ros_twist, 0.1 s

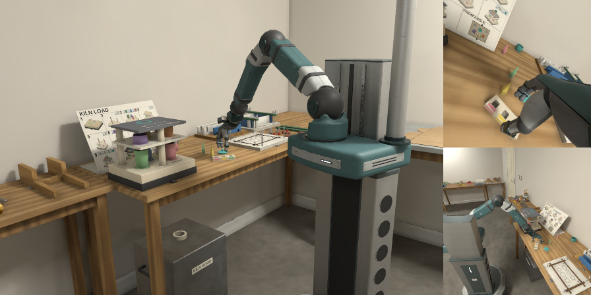R 66 -640 863, 10 -2 -99, -16 -99 0, 62, tips 15 8 125, 21 85 125, 4 86 125. Base. Camera 972 885 1326, -49 -83 -25, -86 51 -3

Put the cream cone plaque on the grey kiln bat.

twist: {linear: {x: 0.000, y: 0.000, z: -0.071}, angular: {x: 0.00, y: 0.00, z: 0.00}}
gripper: {position: 0.062}
thumb: {thumb_x: 0.000, thumb_y: 0.000, thumb_z: 0.000}
index: {index_x: 0.000, index_y: 0.000, index_z: 0.000}
middle: {middle_x: 0.000, middle_y: 0.000, middle_z: 0.000}
cmd_vel: {linear: {x: 0.000, y: 0.000}, angular: {z: 0.00}}
